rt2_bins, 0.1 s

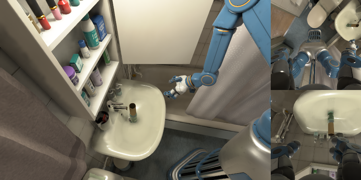R 124 -550 1115, 39 -56 -73, 77 63 -7, 70, tips 0 -47 116, 15 45 117, -15 45 117. L 307 -45 1602, 0 0 -100, 0 -100 0, 115, tips 0 72 116, 15 -71 117, -15 -71 117. Camera 513 -250 1731, -28 -52 -81, -85 53 -5

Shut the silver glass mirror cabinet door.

0 113 126 127 122 128 140 100 128 128 128 128 128 128 128 128 128 128 128 128 128 128 128 0 128 128 128 128 128 128 128 128 128
